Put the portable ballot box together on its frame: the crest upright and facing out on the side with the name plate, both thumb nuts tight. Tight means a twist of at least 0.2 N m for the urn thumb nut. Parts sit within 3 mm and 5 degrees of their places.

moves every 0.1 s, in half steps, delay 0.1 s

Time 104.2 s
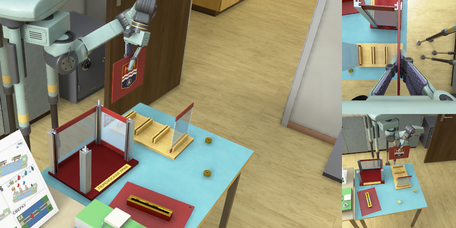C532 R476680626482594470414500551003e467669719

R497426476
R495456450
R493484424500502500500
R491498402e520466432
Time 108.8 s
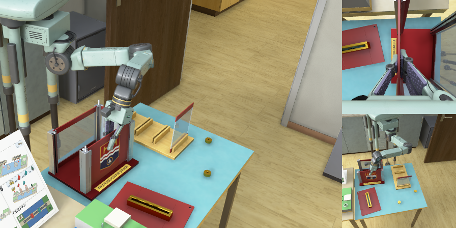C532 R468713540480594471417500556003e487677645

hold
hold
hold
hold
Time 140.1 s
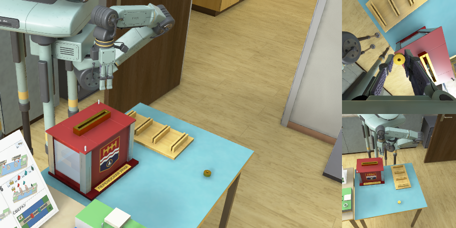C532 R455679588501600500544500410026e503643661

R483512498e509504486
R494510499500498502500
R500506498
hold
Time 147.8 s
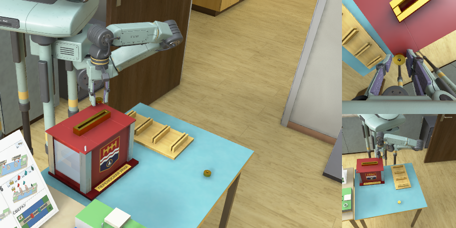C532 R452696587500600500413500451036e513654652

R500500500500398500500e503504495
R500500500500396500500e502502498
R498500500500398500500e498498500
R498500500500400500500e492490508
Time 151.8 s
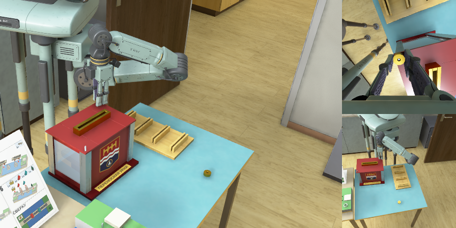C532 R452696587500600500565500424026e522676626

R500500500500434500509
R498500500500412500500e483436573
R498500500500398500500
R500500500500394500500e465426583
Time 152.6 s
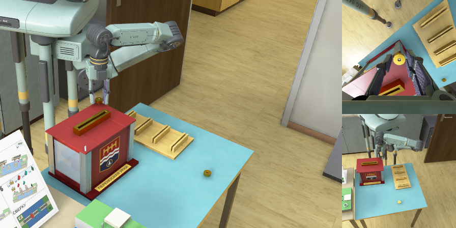C532 R452696587501600500589500546035e513655650

R500500500500394500500e499498504
R500500500500392500500e497496505
R500500500500394500500e503506497
R500500500500394500500e507508494
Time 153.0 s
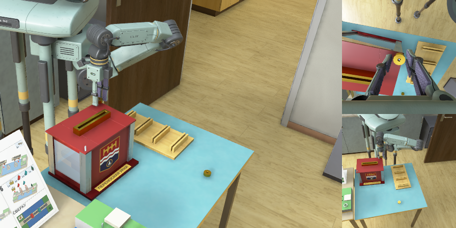C532 R452696587500600500528500596035e513654652

R500500500500392500500e502502500
R500500500500392500500e499496504
R500500500500394500500e499498504
R502500500500394500500e502504498
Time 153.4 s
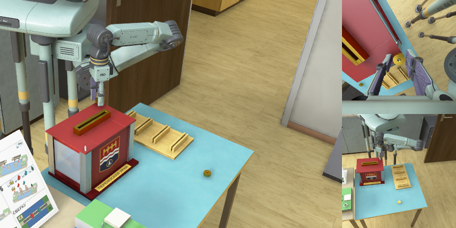C532 R452696587500600500449500586035e513654651

R502500500500394500500e502504498
R500500500500394500500e498498502
R500500500500392500500e497496505
R500500500500394500500e497496505
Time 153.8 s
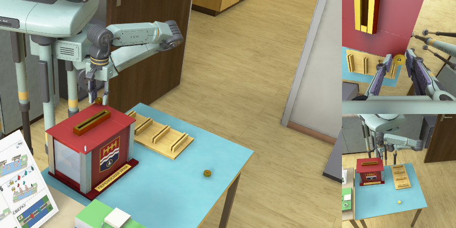C532 R452696587500600500402500522035e513654651

R500500500500394500500e502502498
R500500502500392500500e501504496
R500500502500394500500e498500500
R498500500500394500500e498496500
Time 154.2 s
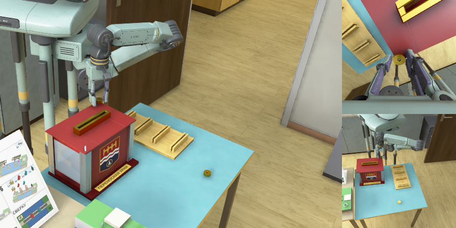C532 R452696587500600500412500452035e513654652

R498500500500394500500e496496501
R500502500500394500500e503504495
R500500500500394500500e498498502
R500500500500406500500e492490508
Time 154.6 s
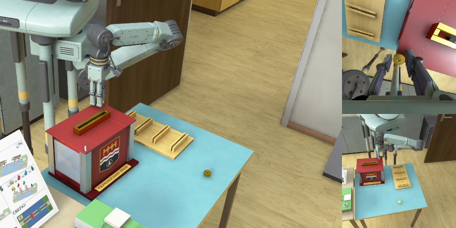C532 R452696587500600500483500401035e513654652

R500500500500428500487e487484515
R500500500500486500500
R500500500500548500500
R500500500500586500500e540560438
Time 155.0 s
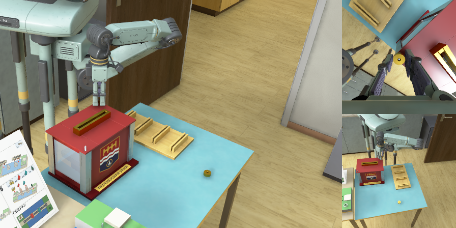C532 R452696587500600500519500402030e512652653

R500500500500604500500
R500500500500608500500e529558436
R500500500500608500494e512526473
R500500500500606500500e503506495
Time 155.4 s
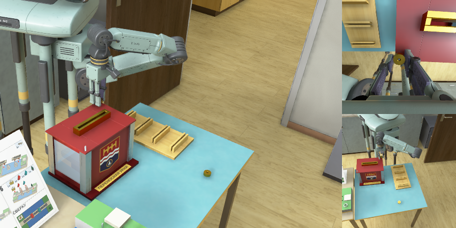C532 R452696587500600500448500415026e519665640

R500500500500608500500e502502498
R500500500500608500500e498498502
R500500500500610500500e497496505
R500500500500608500500e500500500
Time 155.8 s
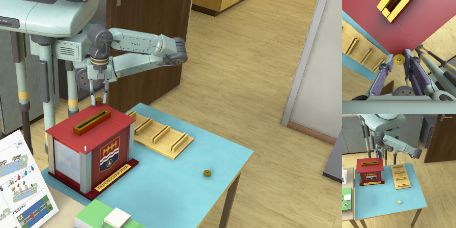C532 R452696587500600500401500489026e520666639

R500500500500608500500e501502496
R500500500500610500500e501504494
R500500500500610500500e498498502
R500500500500608500500e497494505
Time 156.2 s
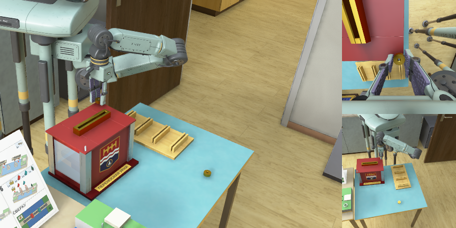C532 R452696587500600500425500566026e520666638

R500500500500608500500e500500500
R500500500500606500500e501502496
R500500500500610500500e498496502
R500500500500608500500e498498500
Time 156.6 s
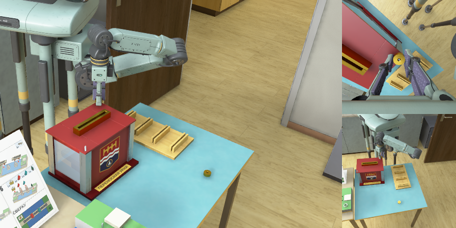C532 R452696587500600500497500600026e520666639

R500500500500608500500e499502496
R500500500500608500500e501504494
R500502500500608500500e500498502
R500502500500610500500e499496504
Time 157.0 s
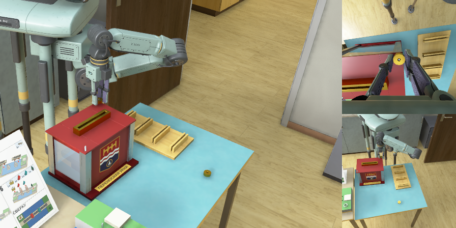C532 R452696587500600500563500577026e520666638

R500502500500608500500e500500500
R500502500500608500500e501504496
R500502500500608500500e501504496
R500502500500608500500e505514487
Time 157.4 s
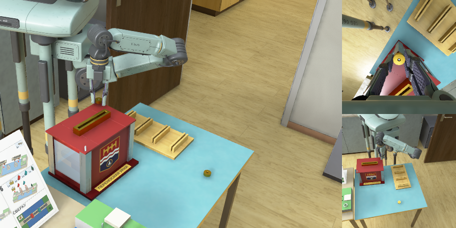C532 R452696587500600500600500495026e520666638

R500502500500606500500e513540456
R500502500500596500500
R500502500500578500500
R500500500500544500500
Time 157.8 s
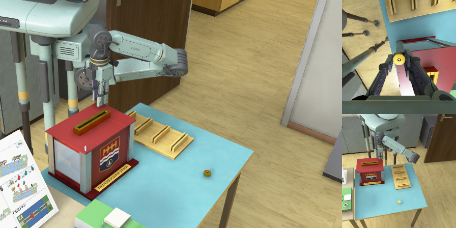C532 R452697587500600500570500429026e522673630

R500500500500516500500
hold
hold
R500500500500468500510e499476533
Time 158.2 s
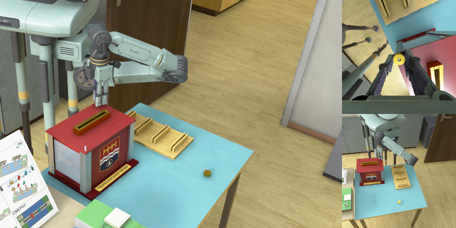C532 R452697587500600500560500420026e522678624

R500500500500434500509
R500500500500410500500e486436575
R500500500500398500500
R500500500498394500500e469428583
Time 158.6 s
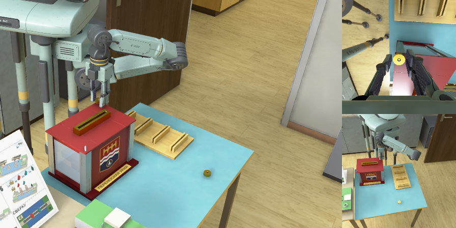C532 R452697587500600500592500461035e521669635

R500500500498392500500
R500500500500392500500e469452554
R500500500500396502500e484480522
R500500498498394500500e496494509
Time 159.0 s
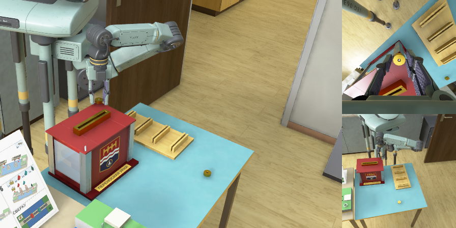C532 R452697587501600500595499532035e513655650

R500500498498392500500e502502500
R500500500500392500500e505506495
R500500500500394500500e502502498
R500500500500396500500e499498504
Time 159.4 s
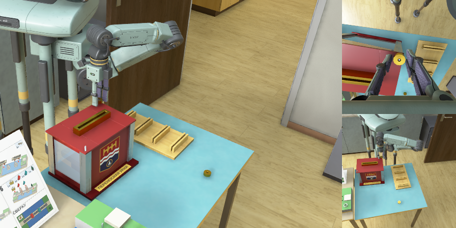C532 R452697587500600500541500591035e513654651

R500500500500392500500e497496507
R500500500500394500500e505506497
R502500500500392500500e505508495
R502500500500392500500e500500502
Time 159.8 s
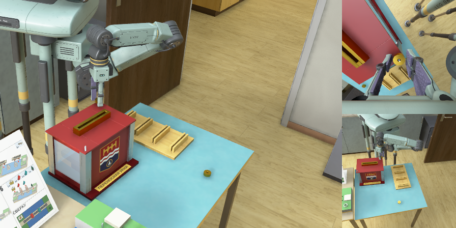C532 R452697587500600500454500589035e513654651

R500500500500390500500e497496505
R500500500500392500500e499498504
R500500500500392500500e502502500
R500500500500394500500e502502500
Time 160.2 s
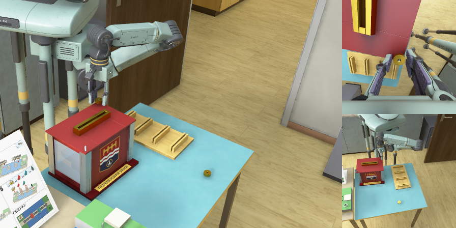C532 R452697587500600500403500526035e513654651

R500500502500394500500e500500502
R500500502500392500500e497496505
R498500500500390500500e500500500
R500500500500394500500e501504496
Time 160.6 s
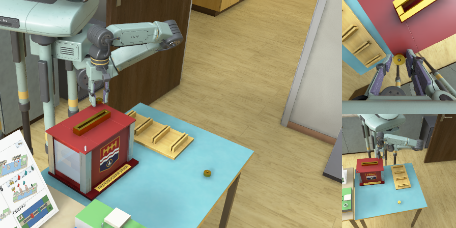C532 R452697587500600500410500456035e513654652

R500500500500394500500e500502498
R500500500500394500500e498498502
R500500500500394500500e492490508
R500500500500406500500e493490508
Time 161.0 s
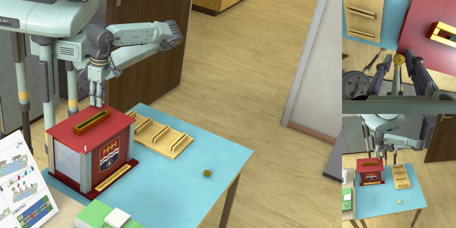C532 R452697587500600500471500404035e513654652

R500500502500430500487e492490508
R500500500500488500500
R500500500500548500500e526538461
R500500500500586500500
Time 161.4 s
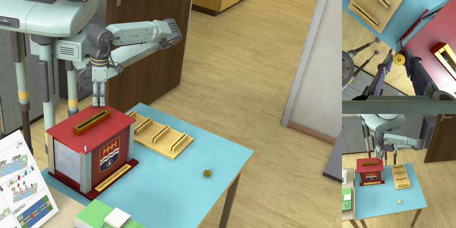C532 R452697587500600500516500401031e512653653

R500500500500602500500
R500500498500608500500e526550443
R500500498500610500495e512526469
R500500498500608500500e502502498
